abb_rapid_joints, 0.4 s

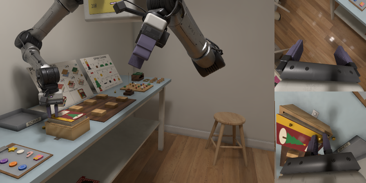R joints 38 35 -95 105 38 -71 -156, 308 -130 103, 0 0 -100, 84 -55 0, 17. L joints -18 29 26 143 42 -94 144, 330 380 384, 55 -8 -83, -63 -70 -34, 94. Torso joints 681. Base. Camera 758 720 443, -75 -61 -26, -63 78 -1
T_ROB_R: MoveAbsJ [38.5,34.9,-94.7,104.5,38.0,-71.4,-156.0], vmax, fine, tool0;
T_ROB_R: g_MoveTo 17.4;
T_ROB_L: MoveAbsJ [-18.4,29.0,25.7,143.1,42.5,-94.2,144.1], vmax, fine, tool0;
T_ROB_L: g_MoveTo 94.0;
Set_torso [681.1];
Set_base [0.0,0.0,0.0];

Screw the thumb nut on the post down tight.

T_ROB_R: MoveAbsJ [30.4,34.9,-83.9,104.5,34.9,-75.7,-122.0], vmax, fine, tool0;
T_ROB_R: g_MoveTo 0.0;
Set_base [-0.2,0.0,0.0];
